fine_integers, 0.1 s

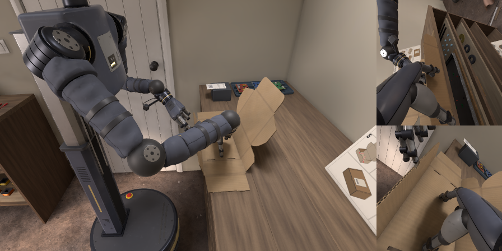R 500 -39 874, 2 4 -100, 0 100 4, 96, tips 16 -13 123, 23 105 125, 7 106 125, -10 40 66, -21 39 60. L 357 77 909, 60 9 -79, -24 97 -7, 96, tips 15 12 123, 24 -106 124, 5 -107 126, -10 -40 66, -21 -39 60. Base. Camera 398 -736 1439, -3 83 -55, 100 0 -5
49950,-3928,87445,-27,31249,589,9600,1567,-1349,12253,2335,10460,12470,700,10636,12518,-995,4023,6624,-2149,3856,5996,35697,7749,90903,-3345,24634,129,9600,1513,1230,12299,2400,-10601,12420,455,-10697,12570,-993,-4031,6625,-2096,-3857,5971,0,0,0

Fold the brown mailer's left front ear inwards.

49779,-4255,85823,-106,31363,256,8898,1446,-78,12564,2424,10546,12485,778,9506,12787,-1005,4026,6637,-2124,3856,6011,35384,11414,90053,-2805,24149,115,9600,1510,1199,12309,2402,-10594,12450,569,-10624,12572,-1006,-4055,6639,-2113,-3904,5985,-14,1,2
